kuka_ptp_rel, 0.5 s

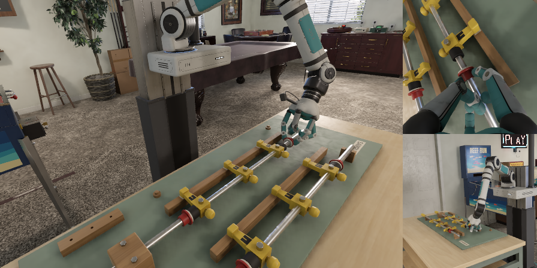R joints -25 59 91 -42 57 -32, 565 80 54, -1 -62 -78, 0 78 -62, 39, tips 0 28 99, 18 -4 150, 16 22 109, -16 22 108, -18 -4 150. Torso joints 771. Base. Camera 865 -600 452, -67 58 -47, 67 74 -6

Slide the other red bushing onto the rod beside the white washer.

PTP_REL {A1 2.03, A2 -0.80, A3 1.86, A4 -1.80, A5 -1.43, A6 0.03}
GRIP(39.0)
